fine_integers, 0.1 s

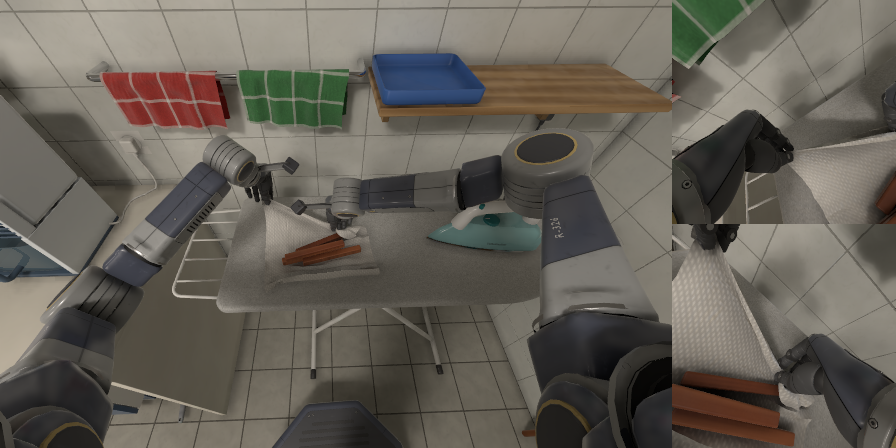R 584 -32 913, -5 0 -100, 100 7 -5, 0, tips 18 47 124, 25 57 127, 3 44 125, -12 47 122, -28 49 110. L 625 141 995, 0 0 -100, -100 0 0, 0, tips 15 -41 125, 21 -52 126, 4 -50 126, -13 -47 122, -28 -49 109. Base. Camera 112 -5 1494, 64 -4 -77, -7 -100 0
58437,-3213,91274,-21149,-22759,532,0,1806,4673,12408,2505,5730,12736,299,4422,12451,-1201,4684,12170,-2788,4917,10959,62474,14138,99494,22219,-22190,-73,0,1483,-4116,12501,2097,-5245,12619,400,-4998,12582,-1255,-4727,12184,-2804,-4931,10939,0,0,0

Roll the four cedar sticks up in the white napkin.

58428,-3239,91249,-21154,-22754,537,0,1867,7335,11027,1933,3546,11827,463,3874,12144,-1250,4733,12165,-2774,4957,10956,62478,14143,99507,22221,-22191,-73,0,1894,-7192,11033,1934,-3403,11815,468,-4162,12122,-1254,-4794,12183,-2792,-5014,10938,-8,16,3
